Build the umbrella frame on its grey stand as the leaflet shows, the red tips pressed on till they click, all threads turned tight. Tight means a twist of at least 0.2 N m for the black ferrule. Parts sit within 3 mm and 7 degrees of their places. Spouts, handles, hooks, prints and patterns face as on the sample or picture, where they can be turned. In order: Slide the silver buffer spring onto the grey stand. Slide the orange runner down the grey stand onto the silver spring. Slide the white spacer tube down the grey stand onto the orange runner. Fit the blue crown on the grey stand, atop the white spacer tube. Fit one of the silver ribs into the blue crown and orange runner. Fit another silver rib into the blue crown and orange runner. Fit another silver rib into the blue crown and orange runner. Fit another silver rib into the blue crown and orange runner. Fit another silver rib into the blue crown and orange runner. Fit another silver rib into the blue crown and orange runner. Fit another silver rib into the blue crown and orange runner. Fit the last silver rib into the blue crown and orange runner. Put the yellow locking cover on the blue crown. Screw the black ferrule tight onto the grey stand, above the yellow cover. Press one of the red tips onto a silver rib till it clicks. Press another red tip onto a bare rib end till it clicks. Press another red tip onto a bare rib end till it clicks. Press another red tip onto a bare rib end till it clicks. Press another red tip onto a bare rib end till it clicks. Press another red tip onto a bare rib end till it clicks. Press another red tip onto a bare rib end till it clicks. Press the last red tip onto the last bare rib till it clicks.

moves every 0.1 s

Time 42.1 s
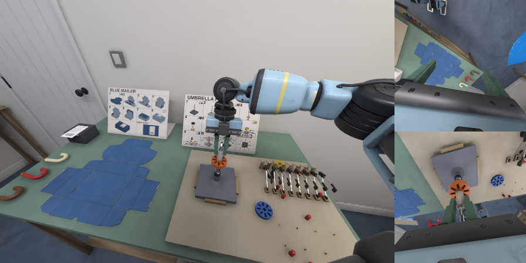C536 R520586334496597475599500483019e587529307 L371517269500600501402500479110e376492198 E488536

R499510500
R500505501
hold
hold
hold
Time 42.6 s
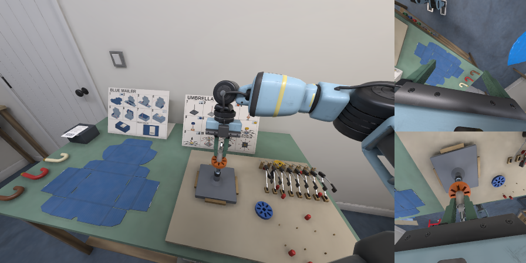C536 R520587334496597475599500483019e587530308 L371517269500600501402500479110e376492198 E488536

R500502501500500500513
R500501501
hold
hold
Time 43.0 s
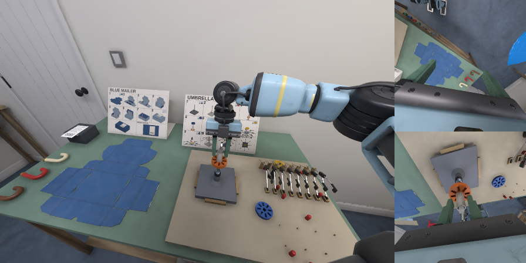C536 R520588334496597474599500483032e587530307 L371518269500600501402500479110e376492198 E488536

hold
hold
hold
hold
R500485503
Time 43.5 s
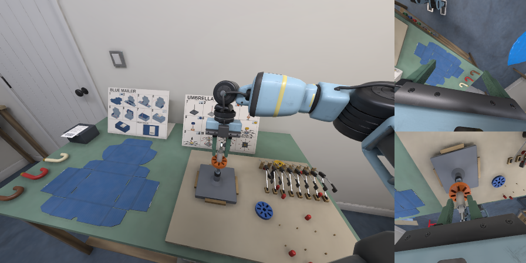C536 R520587334496597474599500483032e587530307 L371517269500600501402500479110e376492198 E488536

R501468506
R501454505
R502448501501499500500
R512451492502495501500e509476489
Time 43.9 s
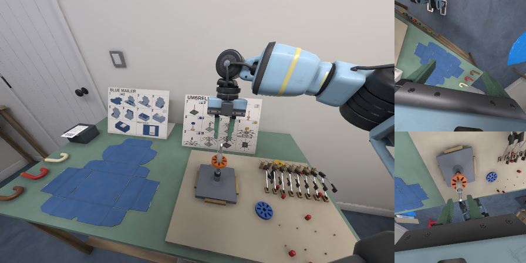C536 R521566336496597476599501485032e586522306 L371517269500600501402500479110e376492198 E488536

R524459481502491502500
R536477473503487502500
R543494467505483503538
R545508466505481503500
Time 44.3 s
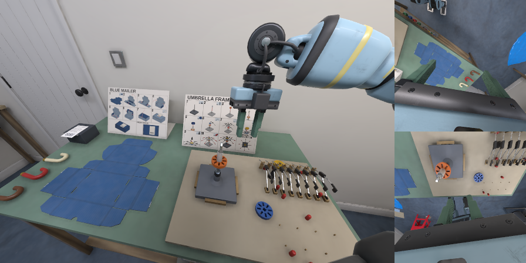C536 R537558323496598481600505507039e602518298 L371517269500600501402500479110e376492198 E488536

R542518468505480503500
R535532474505479503500
R527545479505479502500e533524479
R519552486505480501500e524523484
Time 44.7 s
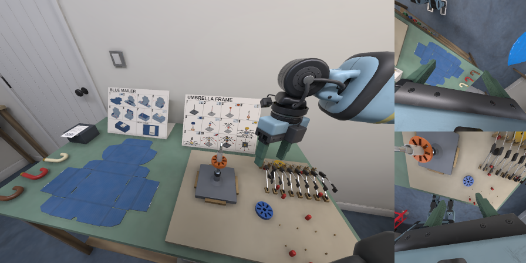C536 R551574312498599489592506538070e620528287 L371517269500600501402500479110e376492198 E488536

R514555491505481501500e518524488
R512557492504482501500e515523490
R511557492504482501500e513522489
R511556492505482501500e511522489
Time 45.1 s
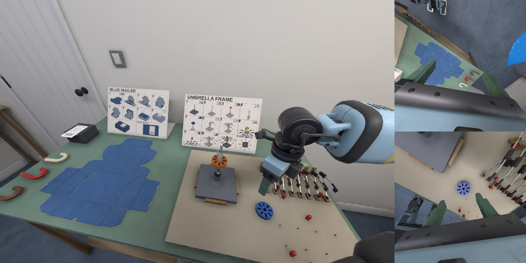C536 R557599308499600495578504563070e627538282 L371517269500600501402500479110e376492198 E488536

R511554493505483500500e509520491
R509547494504486500500e506517493
R506537495502490500500e504513496
R503524498502494500500
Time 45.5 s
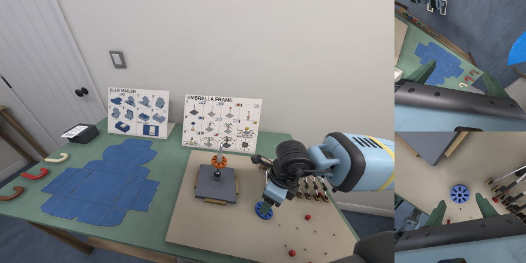C536 R560618306500600500564500577070e630546279 L371517269500600501402500479110e376492198 E488536

R502516499
R500507500
hold
hold
hold
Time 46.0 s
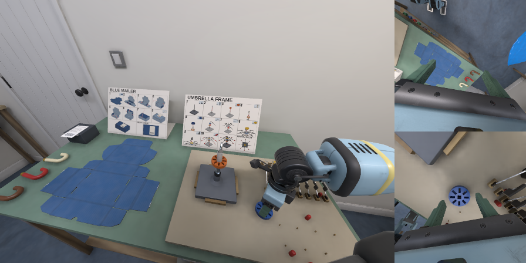C536 R560621306500600501563500577070e630547279 L371517269500600501402500479110e376492198 E488536

R500512499
R500522497499501500500
R500520498
R500512499
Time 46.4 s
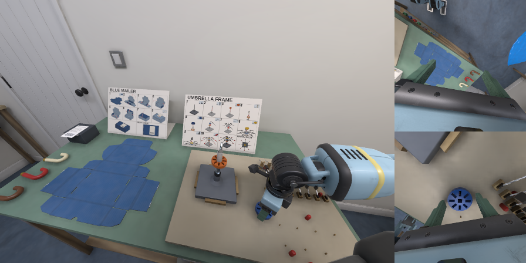C536 R560627305500600500564500577070e629549280 L371517269500600501402500479110e376492198 E488536

R500507500
R500505500
hold
hold
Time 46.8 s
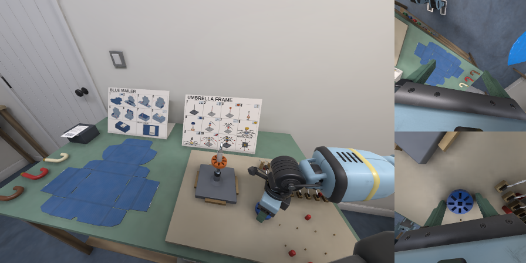C536 R560630305500600500564500577070e629550281 L371517269500600501402500479110e376492198 E488536

hold
R500501500500500500480
hold
hold
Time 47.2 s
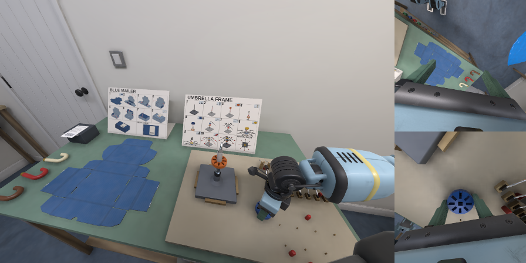C536 R560630305500600500564499577057e629550281 L371517269500600501402500479110e376492198 E488536

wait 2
R499501499500500501492
hold
R500501500
hold
R499492501500501500500
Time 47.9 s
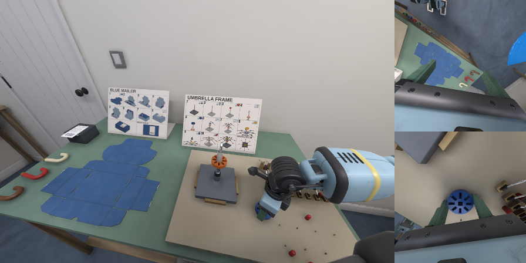C536 R560630305500600500564500577057e629550281 L371517269500600501402500479110e376492198 E488536

R495476503499503500500
R487461507500508500500e494483508
R475453513500514500500
R467450517500518499500
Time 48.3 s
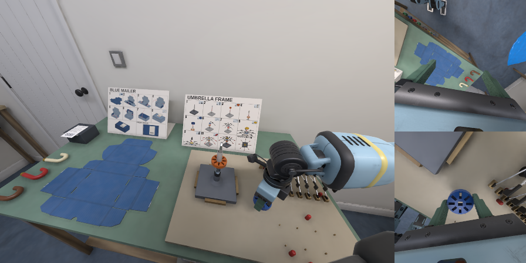C536 R554615308499600500573500568057e625544284 L371517269500600501402500479110e376492198 E488536

R465450518499519499500
R466450518499520500500
R466450518500520500500
R465451517500520500500e467471519
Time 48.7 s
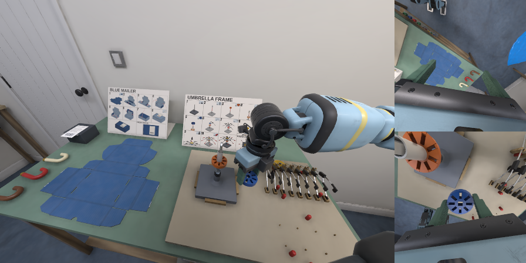C536 R539592317500600500590500543057e612535295 L371517269500600501402500479110e376492198 E488536

R465451518500520500500
R468454517501518500500
R473462514500516500500
R480471511500512500500
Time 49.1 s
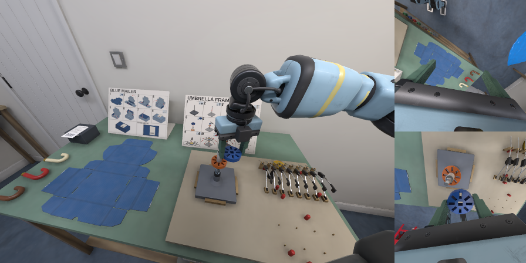C536 R526575324500600500598500519057e598524302 L371519269500600501402500479110e376493198 E488536

R487485507500507500500
R494494503501504500500
R498498501
hold
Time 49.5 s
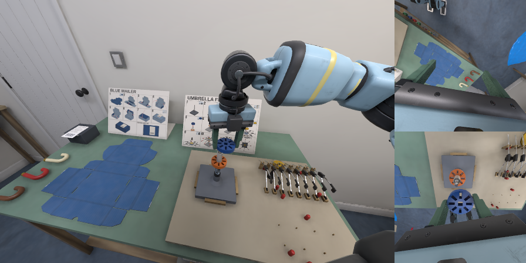C536 R521569326500600500600500508057e594522303 L371518269500600501402500479110e376493198 E488536

hold
hold
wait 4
R498502512
R497504522
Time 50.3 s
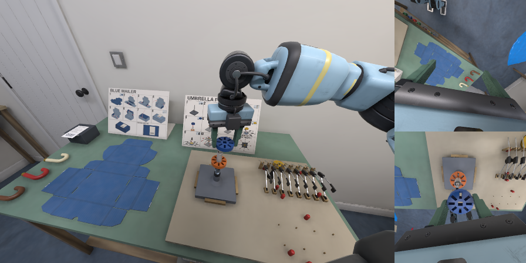C536 R521570330500600500600500509057e593522304 L371518269500600501402500479110e376493198 E488536

R496507521500499500500
R497508515
R499508507
R500508502
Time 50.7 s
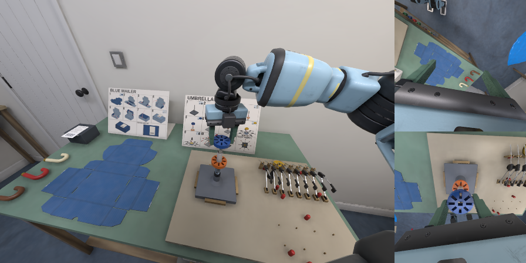C536 R520573335500600500600500510057e590524305 L371518269500600501402500479110e376493198 E488536

R500505500
hold
hold
R500510500e501502500
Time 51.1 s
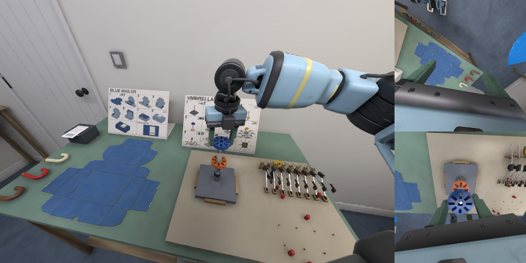C536 R520574335500600500600500509057e590525305 L371518269500600501402500479110e376493198 E488536

R500519500e502506501
R500518500e502506501
R500511500
R500511500
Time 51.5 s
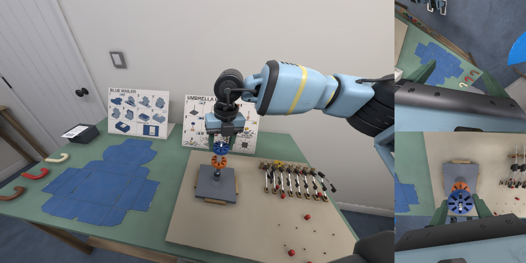C536 R520580335500600501600500509057e591526306 L371518269500600501402500479110e376493198 E488536

R500514500
hold
R499502501
hold
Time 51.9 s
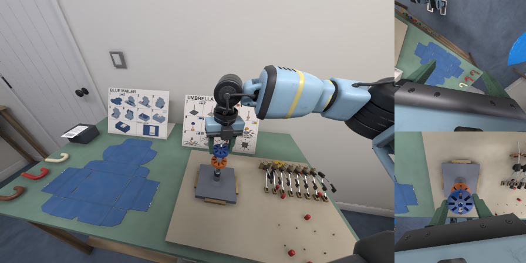C536 R520583335500600500600500509057e591528306 L371518269500600501402500479110e376493198 E488536

hold
R499502501500500500513
R499501501
hold
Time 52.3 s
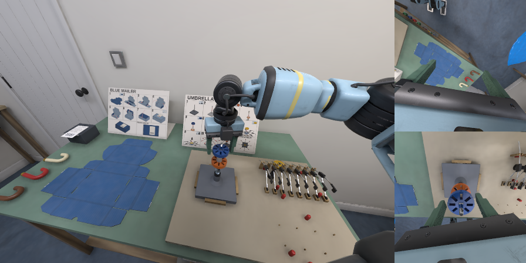C536 R520583335500600500600500509070e591528306 L371518269500600501402500479110e376493198 E488536

hold
hold
hold
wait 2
R503484499500497500500
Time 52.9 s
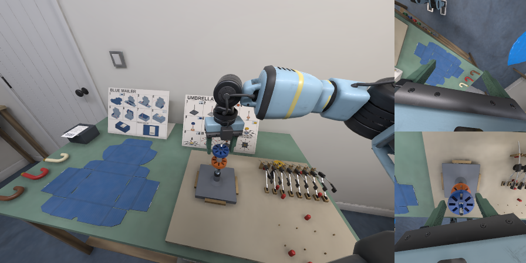C536 R520583335500600500600500510070e591528306 L371518269500600501402500479110e376493198 E488536

R508471497500492500500
R519477493500479500500
R531491489499465500500
R536498488499459501500
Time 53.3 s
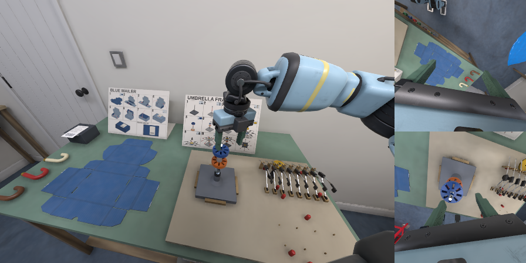C536 R528574332500600500592500540070e599526302 L371518269500600501402500479110e376493198 E488536

R537501489500458500500e534508483
R535503491500457500500e530507483
R533505493500457500460e527510484
R531509498500458500460e524512485
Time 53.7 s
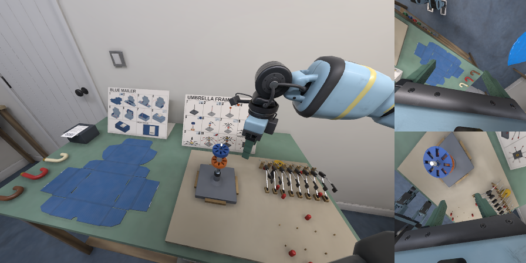C536 R543575328500600500549500587060e612530295 L371517269500600501402500479110e376492198 E488536

R529514502500457500462e522512486
R527518506499457500500
R524519509500458500500
R522523513500458500500
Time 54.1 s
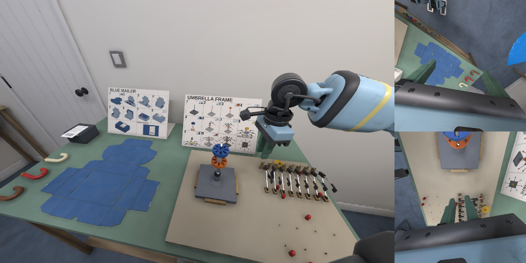C536 R556582329500600500487500599022e620536289 L371517269500600501402500479110e376492198 E488536

R521526515500457501500
R521528517500457501500e507510494
R521527517501458500500
R521527517501458500500
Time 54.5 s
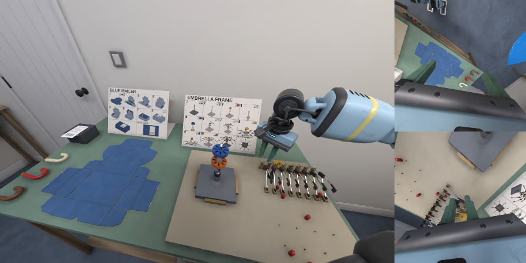C536 R564593336500600500436500577022e623541287 L371518269500600501402500479110e376492198 E488536

R520528516500458500500
R518525515500463501500
R514523512501470500500
R508519507501481500500
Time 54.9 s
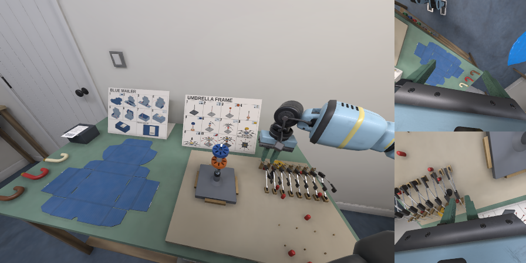C536 R573606343500600500403500524022e624546286 L371518269500600501402500479110e376493198 E488536

R503514503500492500500
R501508501500498500500
hold
hold
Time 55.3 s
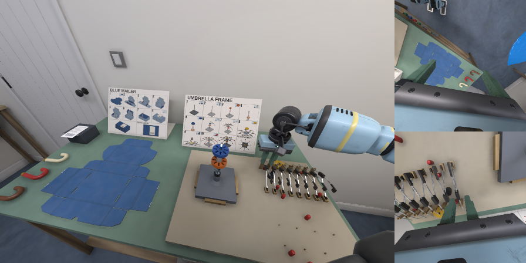C536 R574610344500600500401500516022e624548286 L371518269500600501402500479110e376493198 E488536

hold
R500500500
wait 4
R502512497e502500498
R505523495
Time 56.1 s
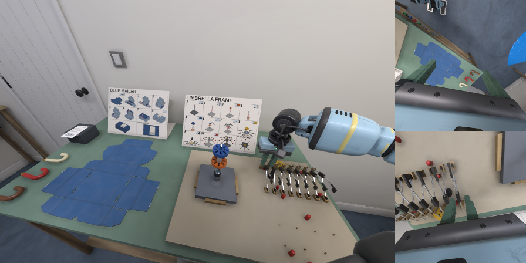C536 R575613343500600500401500517022e624547286 L371518269500600501402500479110e376492198 E488536

R504521497
R501513499
R500508500
R500505500
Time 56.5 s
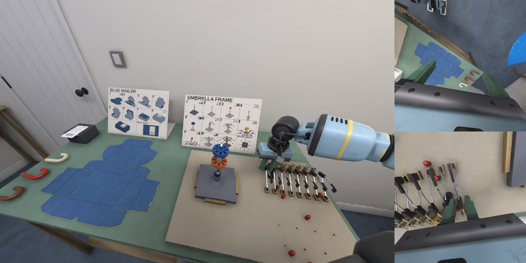C536 R575618342500600500401500517022e625549285 L371518269500600501402500479110e376493198 E488536

hold
R500501500
R500500500501500500478
hold
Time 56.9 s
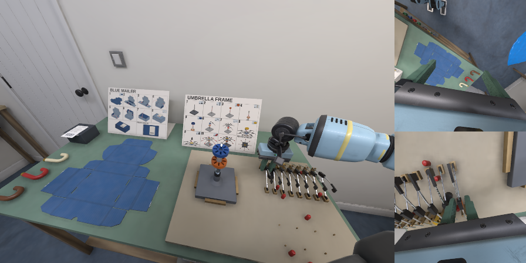C536 R575619342500600501401500516014e625549285 L371518269500600501402500479110e376493198 E488536

R500500500
hold
hold
hold
R500489500
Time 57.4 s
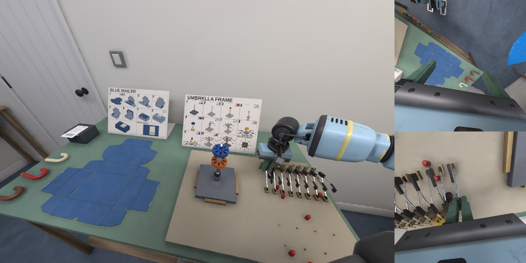C536 R575619342500600500401500516008e625549285 L371518269500600501402500479110e376493198 E488536

R500479500
R500479500
R500486500
R500492500
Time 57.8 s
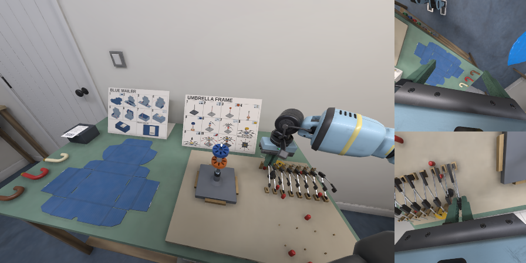C536 R575611342500600501401500517008e626547285 L371518269500600501402500479110e376493198 E488536

hold
hold
hold
R493493500499513500500
R485485499499528500500
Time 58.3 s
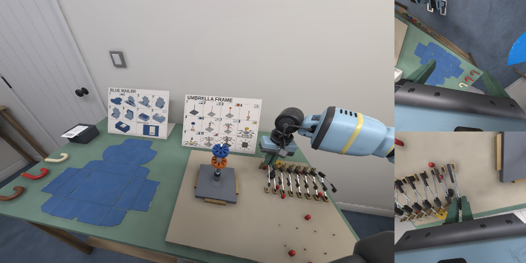C536 R574609342500600500403500524008e625547285 L371518269500600501402500479110e376493198 E488536

R479479499500536499500e491491510
R477477499500540499500e489488511
R477475499500543500500
R476475499500544501500
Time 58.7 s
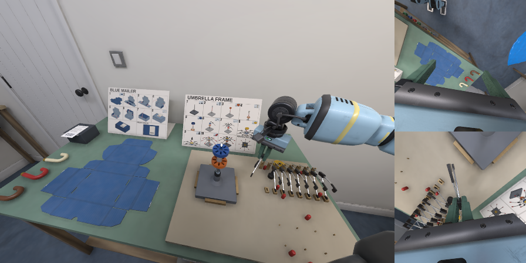C536 R565599342500600501433500575008e621543290 L371517269500600501402500479110e376492198 E488536

R476477499499544500500
R476475499499543500500
R476475499500543500500e486486510
R477476499500544500500e485486510
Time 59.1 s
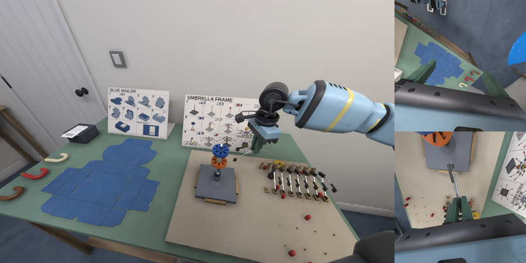C536 R555590342500600500485500599008e614538294 L371518269500600501402500479110e376493198 E488536

R477476499500544500500e484487510
R476476499500543500500e484486509
R476477499500543500500e482484509
R476478499500544500500
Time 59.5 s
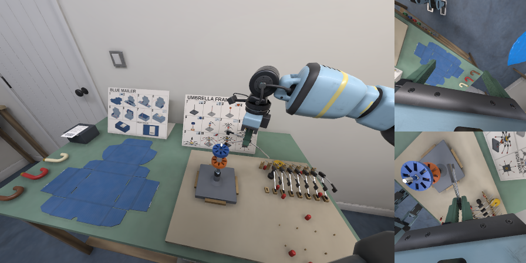C536 R543578341500600501556500583008e607532299 L371517269500600501402500479110e376492198 E488536

R475482498500544500500
R474486499500543500500
R473489499500543500500
R472492499500544500500
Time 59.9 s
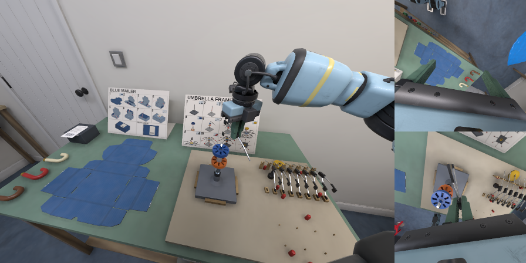C536 R532571341500600501595500531008e598527303 L371518269500600501402500479110e376493198 E488536

R472496498500544501500e478488506
R471500499500544501500
R470504499500543500500
R468506499500543500500
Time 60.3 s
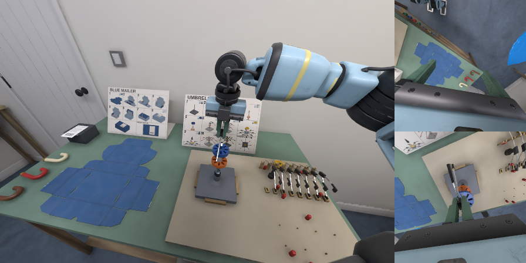C536 R519570340500600501594501466008e587522305 L371517269500600501402500479110e376492198 E488536

R468509499500544501500
R468510499500544501500
R468510498499543500500
R467511498499543500500
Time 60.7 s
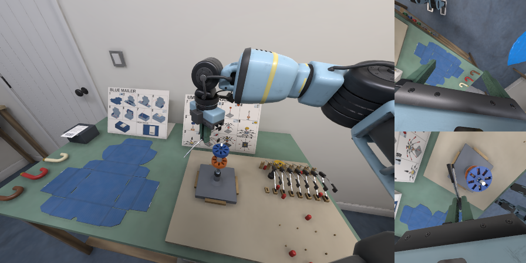C536 R504574340500600501553501415008e575521308 L371517269500600501402500479110e376492198 E488536

R467511499500544501500
R471510499500542501500e472496501
R486509497500534500500
R502507496500525500500e502492497
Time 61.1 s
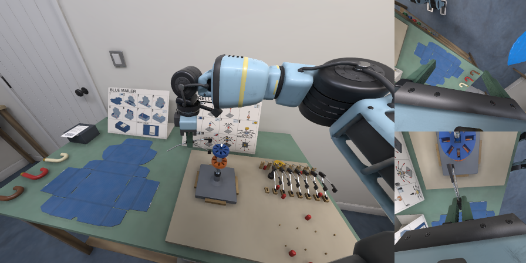C536 R493579339500600501496501400008e564521309 L371517269500600501402500479110e377492198 E488536

R512506496500514501500e510491497
R514502497e513493497
R509500499
hold
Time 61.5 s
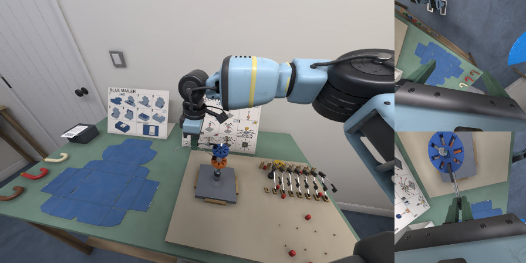C536 R498581338499600501483501401008e569518308 L371517269500600501402500479110e376492198 E488536

R500500500
hold
hold
hold
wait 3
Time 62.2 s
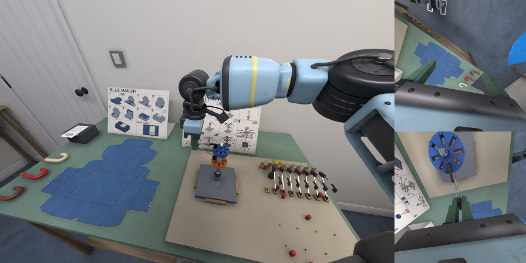C536 R498581338499600501483501401008e569518308 L371517269500600501402500479110e376492198 E488536

R501503500500500499500
R501505501
R501506501
R500506500
